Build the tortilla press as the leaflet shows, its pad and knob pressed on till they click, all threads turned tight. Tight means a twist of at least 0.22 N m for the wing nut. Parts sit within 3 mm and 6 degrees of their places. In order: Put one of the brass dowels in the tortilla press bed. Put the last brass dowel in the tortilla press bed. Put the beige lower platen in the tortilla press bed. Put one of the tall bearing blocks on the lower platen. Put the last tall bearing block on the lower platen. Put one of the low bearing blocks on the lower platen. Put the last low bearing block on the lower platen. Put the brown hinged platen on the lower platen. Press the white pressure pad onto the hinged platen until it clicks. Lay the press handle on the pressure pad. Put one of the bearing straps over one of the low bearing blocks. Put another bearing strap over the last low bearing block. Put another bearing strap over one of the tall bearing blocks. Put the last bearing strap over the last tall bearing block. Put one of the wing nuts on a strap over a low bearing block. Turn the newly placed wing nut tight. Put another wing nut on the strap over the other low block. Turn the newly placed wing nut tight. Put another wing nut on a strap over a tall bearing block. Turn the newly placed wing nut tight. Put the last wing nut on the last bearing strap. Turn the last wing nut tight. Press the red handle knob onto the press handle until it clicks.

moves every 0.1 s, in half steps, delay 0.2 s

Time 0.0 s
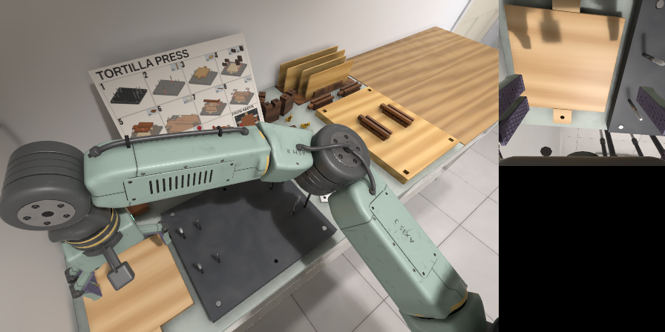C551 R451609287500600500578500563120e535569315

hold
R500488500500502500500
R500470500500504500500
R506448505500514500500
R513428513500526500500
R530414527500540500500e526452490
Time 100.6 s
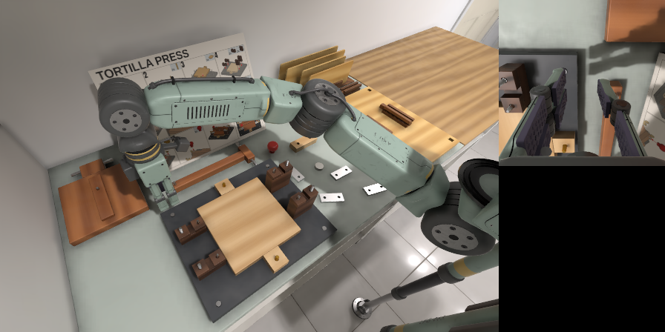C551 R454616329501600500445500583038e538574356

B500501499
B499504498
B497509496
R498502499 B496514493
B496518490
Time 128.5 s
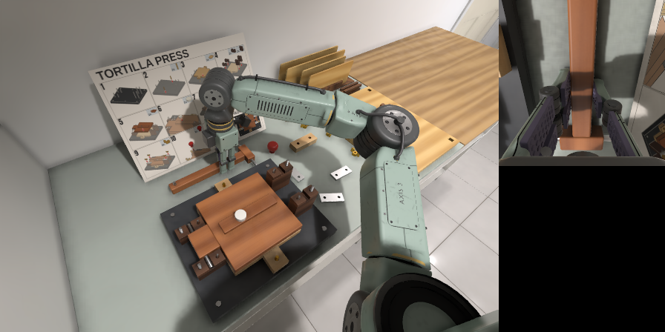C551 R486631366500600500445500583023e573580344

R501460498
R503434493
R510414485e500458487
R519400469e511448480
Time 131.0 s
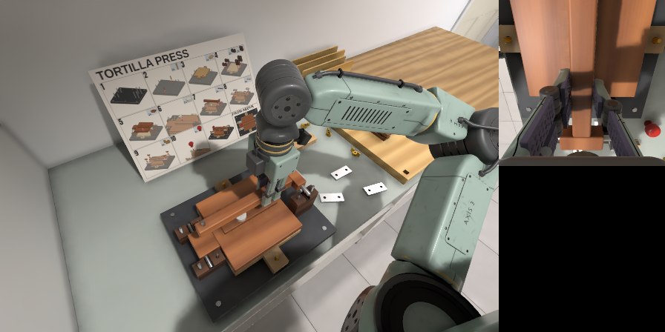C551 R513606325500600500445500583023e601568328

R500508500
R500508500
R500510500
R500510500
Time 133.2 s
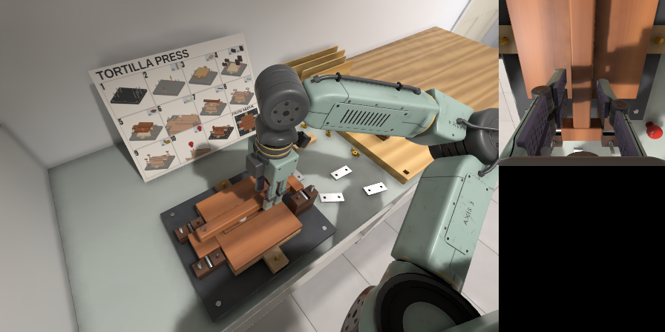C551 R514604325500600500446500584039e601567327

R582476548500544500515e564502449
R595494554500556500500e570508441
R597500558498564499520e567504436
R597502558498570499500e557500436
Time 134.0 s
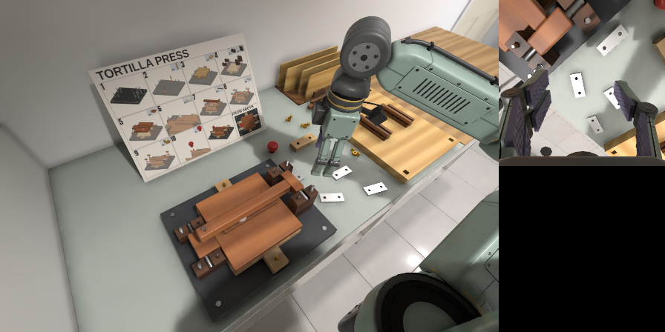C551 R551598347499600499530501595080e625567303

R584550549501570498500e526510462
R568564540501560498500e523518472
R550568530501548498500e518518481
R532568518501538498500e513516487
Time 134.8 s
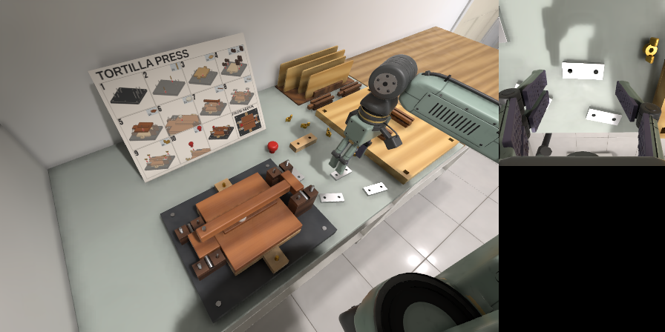C551 R573621361500600499586500551080e633572294

hold
hold
hold
R498510499
R497522500
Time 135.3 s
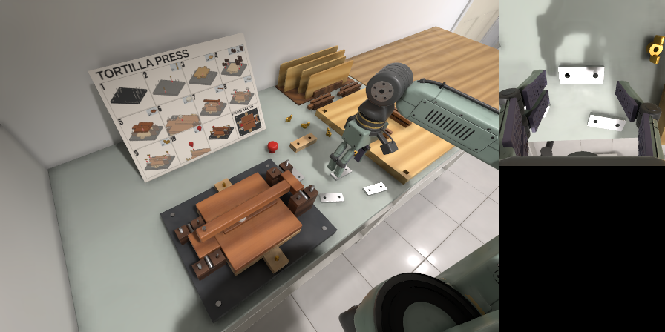C551 R573623360500600499587501549080e633573294

R499530502
R500532500
R498526499503500500500
R498518499e503504497
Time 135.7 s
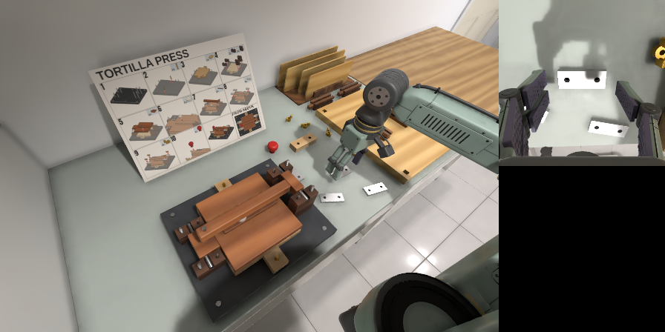C551 R573628361500600499587501549080e634576294

Re500496497
hold
R500500500
R500500500500500500460
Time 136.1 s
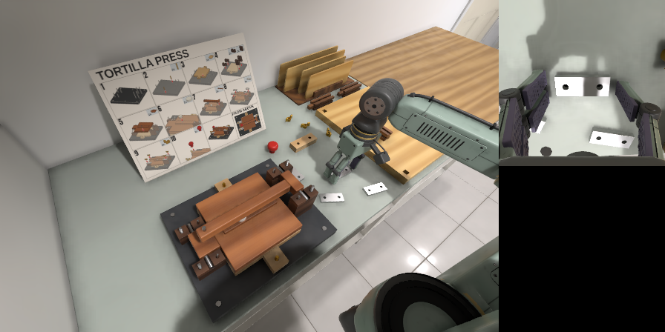C551 R573631360500600500587500549080e634577294

R500500500500500500460
R500500500500498500460
R500500500500498500460
R500500500500500500460
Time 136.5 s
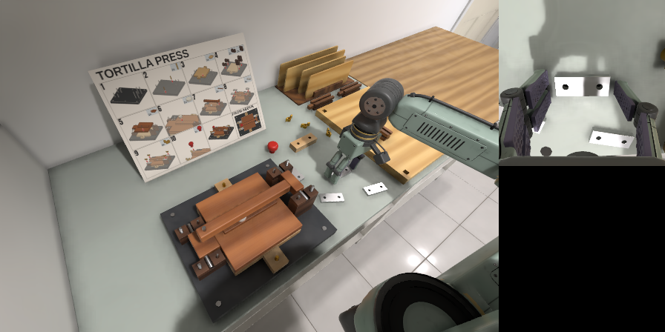C551 R573631360500600500587500549069e634577294

R500500500500502500490
R500500500500500500490
R500500500500500500490
hold
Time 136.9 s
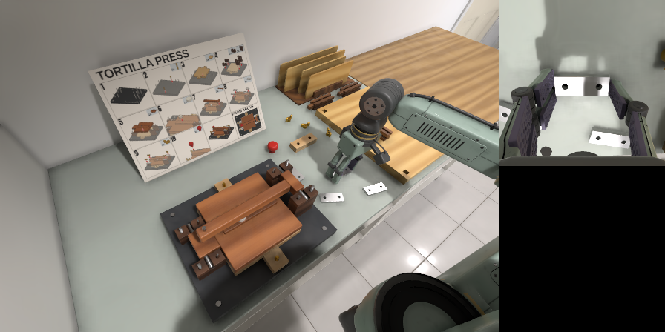C551 R573631360500600500587500550063e634577294

hold
R500484500
R500464500
R494440498
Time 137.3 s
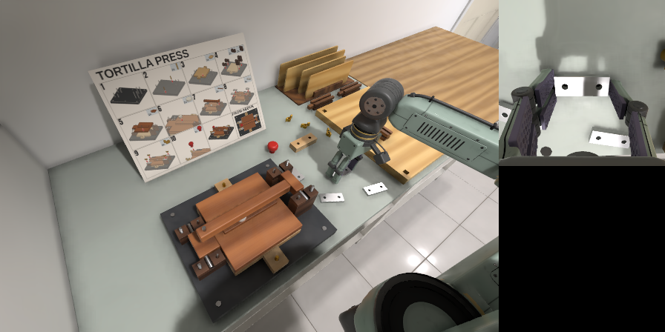C551 R573631360500600500587500550063e634576294

R485422493e483460502
R467410484498498499500e476448504
R450406475e473452511
R431416468e475478531
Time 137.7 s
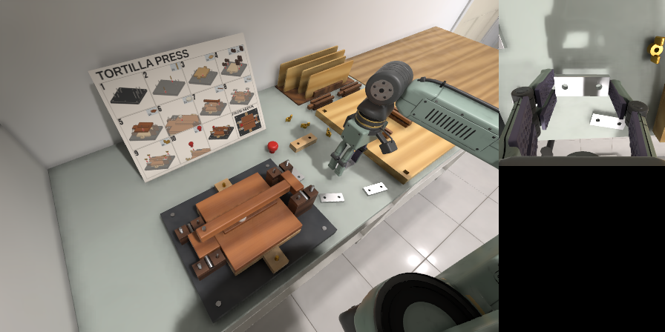C551 R571617359500600500587500550063e631569294

R419434463499498502500
R409456457
R401474451e460478543
R396490450500498500500e457490553
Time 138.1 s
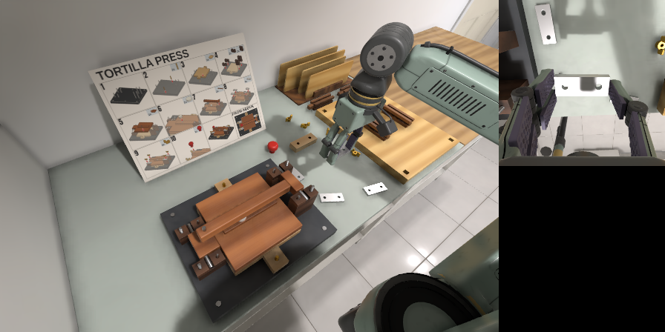C551 R555600352500600500586500551063e624562301

R398498451e450490555
R395500449499498502500e443498564
R395500449499498502500e434498565
R394502450499498502500e425502571
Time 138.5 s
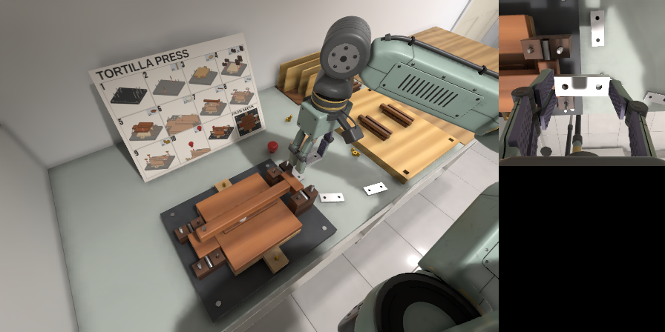C551 R533597341501600500586499552063e613560313

R395502452499498502500e415508573
R394500450e406504566
R395500449499498502500e398502556
R396500450e396500547
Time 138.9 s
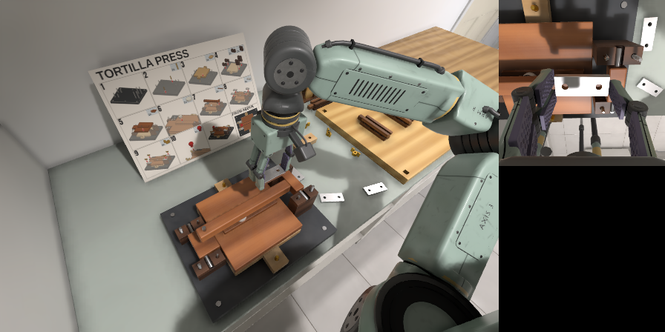C551 R510598329501600500585500553063e594559328

R396502450502498501500e389504542
R403502455502498501500e391508533
R413502458
R428508465e423500510
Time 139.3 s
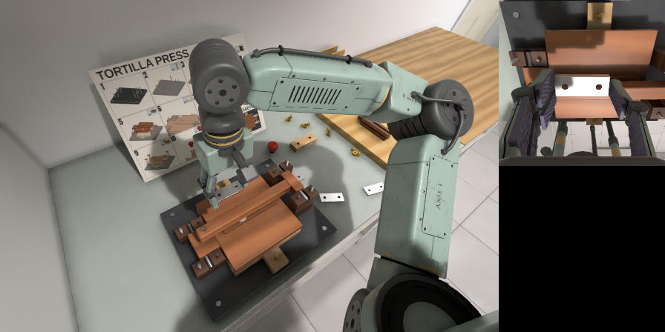C551 R487598318501600500584499554063e569560336

R443514475e433522516
R464520487e456528516
R482522493
R495514496
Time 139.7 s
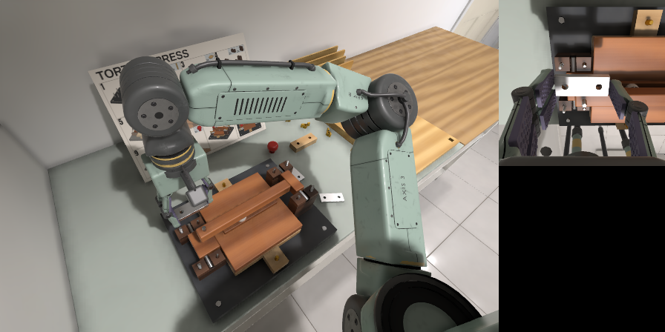C551 R472600311501600500584499555063e554562339

R500504500
hold
hold
R500510500500498500500
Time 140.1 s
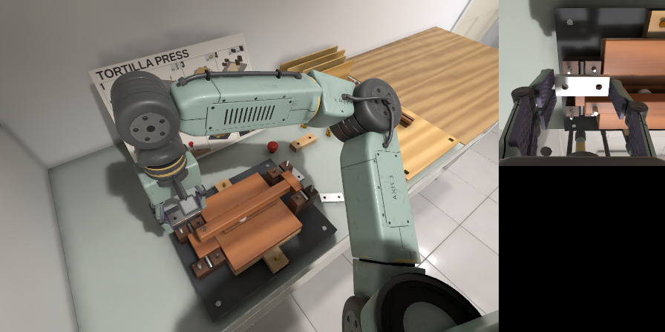C551 R471602310500600500584500555063e554563339

R500522500
R499530502
R500530500
R500526500
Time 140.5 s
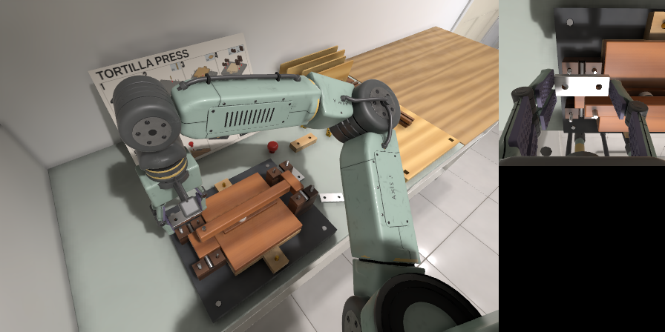C551 R471606310500600500583500555063e554565340

R500520500
R500514500
R500508500
R500506500
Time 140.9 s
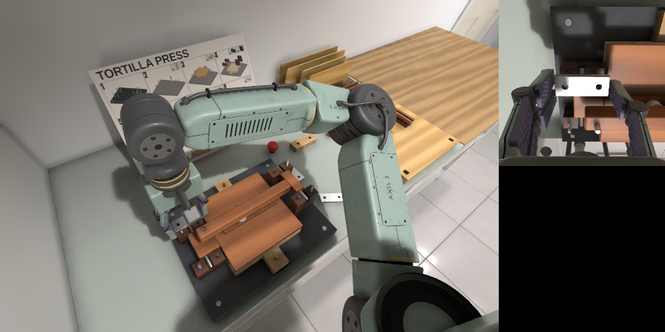C551 R471611310500600500583500555063e554568341

R500506500
R500508500
R500510500
hold
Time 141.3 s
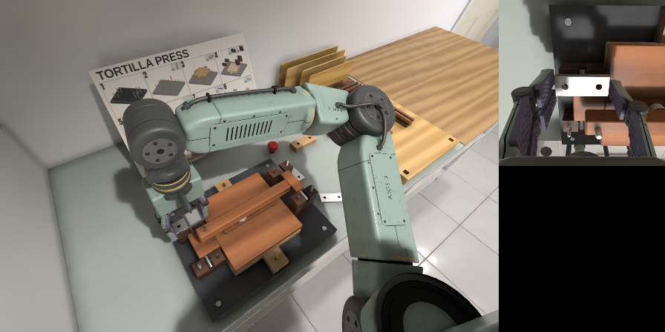C551 R471612310500600500583500555063e554568342

hold
hold
R500510500
R500518500
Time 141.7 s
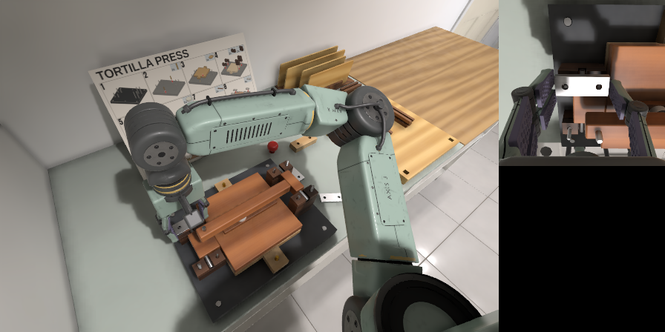C551 R471613310500600500583500555063e554569342

R502516501
R499510502500500500513
R499504502
hold
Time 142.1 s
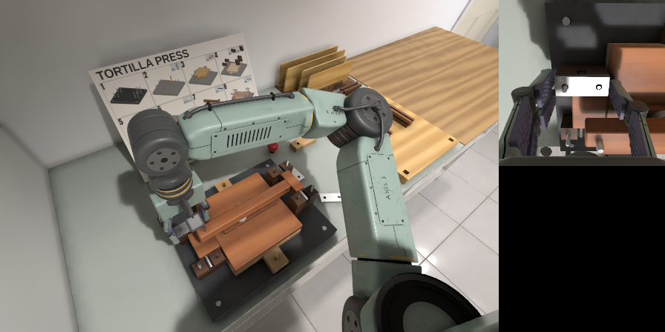C551 R471617310500600500583500555064e554570342

hold
hold
hold
R501482498e502486494
R507462501e508478491
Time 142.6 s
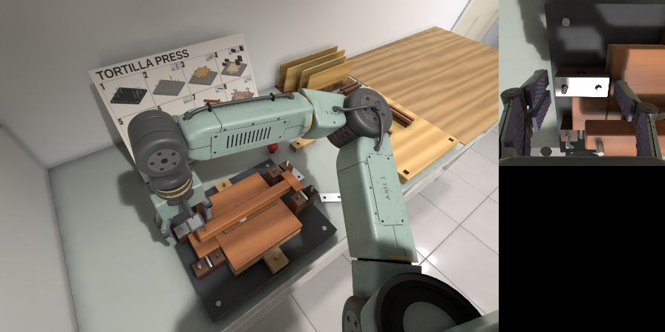C551 R471617311500600500583500555076e554570342

R525444507500502500500e523478490
R546436514500504500500e544480490
R572442522500504500500e570490490
R594454527498504499500e591502489
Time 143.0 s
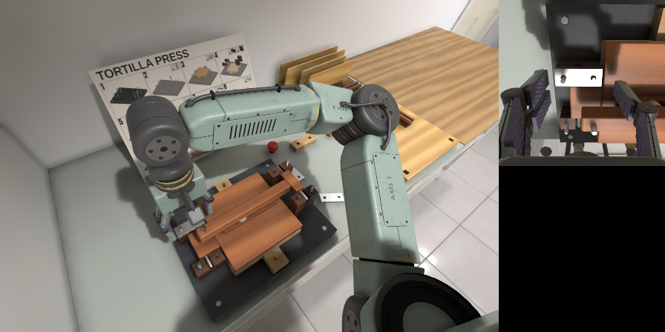C551 R475607312500600500584500554076e560566340

R607470530498506499500e602516488
R612482533498506499503e606524483
R612494533500506497500e615508462
R611500531500508497500e618500446
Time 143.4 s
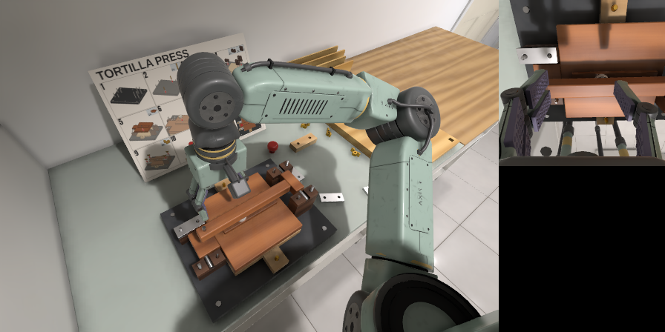C551 R496598318499600500586501551076e582568337

R616500532501508498500e622496429
R613500532500508500500e611500423
R613502532498508499500e603496411
R615502533500508497500e592500408
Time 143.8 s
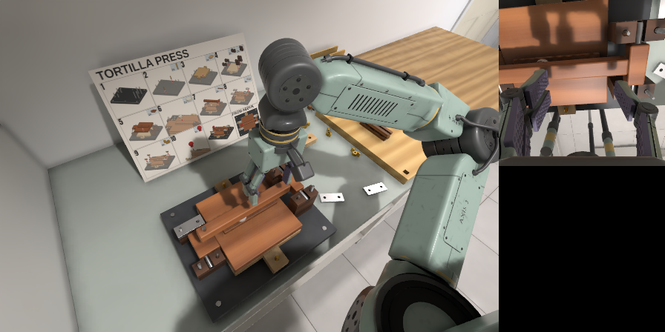C551 R520598325499600500588501547079e608569323

R610500532500508497500e578500406
R610500532501508498500e569498402
R615500533501508498500e559500404
R615500533500508497500e545492406
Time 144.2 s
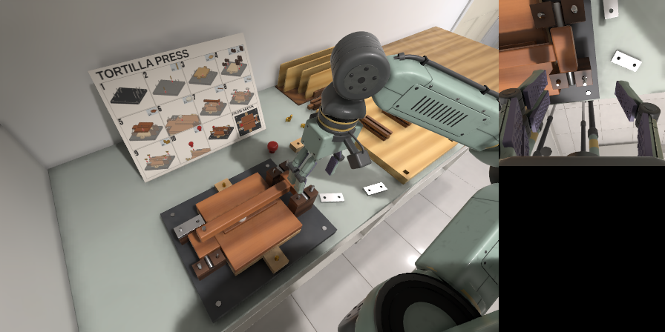C551 R544598332499600499591501541079e626569302

R610506532498508499500e536492411
R610514532501508498500e528496417
R607530533501508498500e526516436
R599546531501506498500e518510443
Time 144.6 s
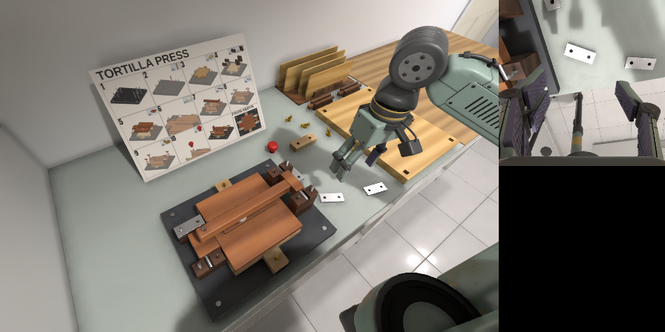C551 R569599339499600499593501536079e635569283

R581562524501504498500e516516454
R567570518501504498500e517530470
R543570514501504498500e515538484
R524562509e512534492
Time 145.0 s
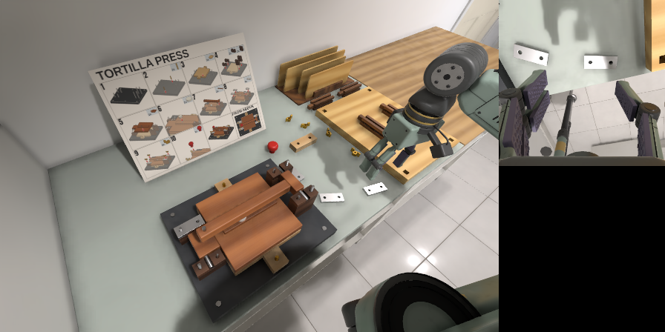C551 R589609345499600499595501531079e640574273

R509548505501502498500e508524496
R503534503e504514498
R502518501
hold
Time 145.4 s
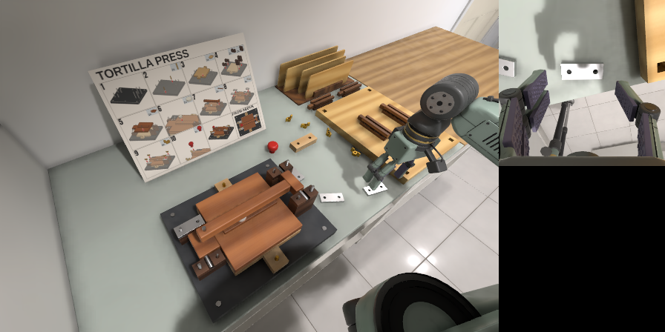C551 R594622346500600500596500530079e642579272

hold
R499512502500498500500
R497524500
R497532500500498500500
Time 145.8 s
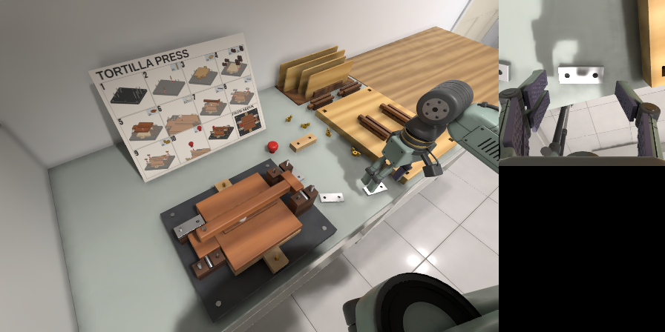C551 R594623346500600500595500530079e642580272

R499532502
R500526500
R500518500
R500508500
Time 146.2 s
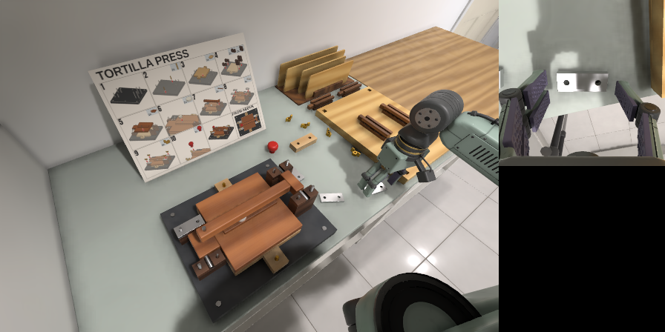C551 R594630347500600500595500531079e643584272

R500502500
R500500500500500500460
R500500500500500500460
R500500500500500500460
